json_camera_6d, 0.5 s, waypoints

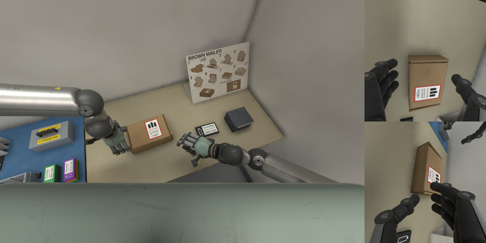R 8 106 688, -75 -6 66, -36 -80 -48, 20, tips 0 -19 145, 23 18 147, 0 18 147, -23 18 146. L -280 75 672, -13 27 95, -35 -91 21, 100, tips 0 59 145, 23 -58 147, 0 -58 147, -23 -58 146. Base. Head 0 60. Camera 812, 0 -50 -87
{"right": {"position": [0.008, 0.106, 0.688], "rotation": [-0.557, 0.598, -0.577, -0.358, -0.799, -0.483], "gripper": 0.020, "thumb": [0.000, -0.019, 0.145], "index": [0.023, 0.018, 0.147], "middle": [0.000, 0.018, 0.147], "ring": [-0.023, 0.018, 0.146]}, "left": {"position": [-0.280, 0.075, 0.672], "rotation": [-0.929, 0.303, -0.213, -0.346, -0.914, 0.211], "gripper": 0.100, "thumb": [0.000, 0.059, 0.145], "index": [0.023, -0.058, 0.147], "middle": [0.000, -0.058, 0.147], "ring": [-0.023, -0.058, 0.146]}, "base": [0.000, 0.000, 0.000], "head": [0.001, 1.046]}

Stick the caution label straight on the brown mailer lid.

{"done": true}
